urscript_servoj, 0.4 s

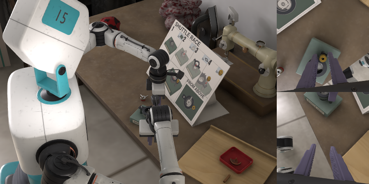R joints 73 30 -69 116 -101 82 7, 404 10 111, 11 42 -90, 97 -26 0, 37. L joints 90 45 -89 102 90 -91 -137, 465 203 78, 0 0 -100, -24 -97 0, 27. Torso joints 269. Camera 71 -966 1189, 20 75 -63, 97 -26 0
servoj([1.2690, 0.5241, -1.2037, 2.0287, -1.7707, 1.4264, 0.1195]) # right
rq_move(181) # right
servoj([1.5664, 0.7768, -1.5536, 1.7743, 1.5686, -1.5843, -2.3849]) # left
rq_move(202) # left
set_torso([0.269])

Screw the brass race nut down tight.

servoj([1.2680, 0.5243, -1.2045, 2.0288, -1.7720, 1.4254, 0.1192]) # right
servoj([1.5673, 0.7765, -1.5567, 1.7743, 1.5690, -1.5819, -1.5006]) # left
